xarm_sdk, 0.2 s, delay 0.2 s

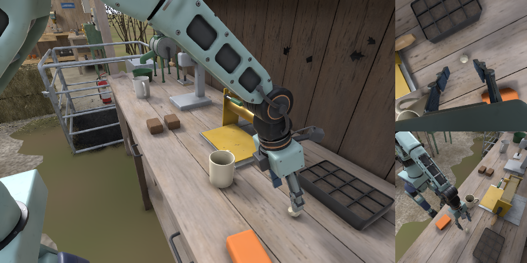R 650 -146 85, 34 -7 -94, -20 -98 0, 72. Camera 282 -384 492, 38 77 -51, 89 -46 -2
arm.set_servo_cartesian([650.4, -146.0, 84.5, 179.8, -20.6, -11.5])
arm.set_gripper_position(442)

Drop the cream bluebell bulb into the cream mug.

arm.set_servo_cartesian([670.5, -162.4, 38.8, 180.1, -21.2, -13.5])
